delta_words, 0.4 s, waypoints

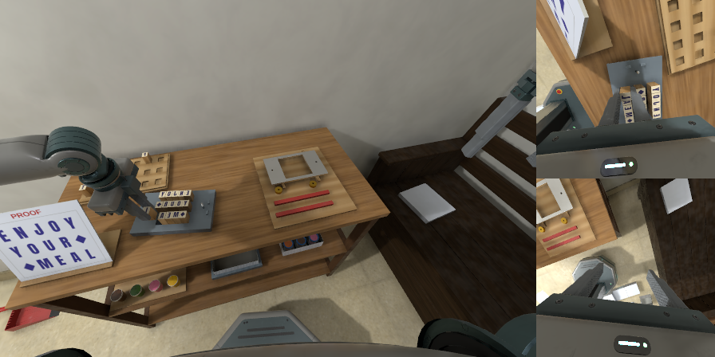R 450 262 286, 0 100 0, 97 0 -23, 102. L -351 503 305, -1 99 12, -7 -12 99, 23. Base. Camera 587, 0 76 65, 100 0 0

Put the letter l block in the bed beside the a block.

R right 0 L right 2 down 11 tipaway 0 close 8
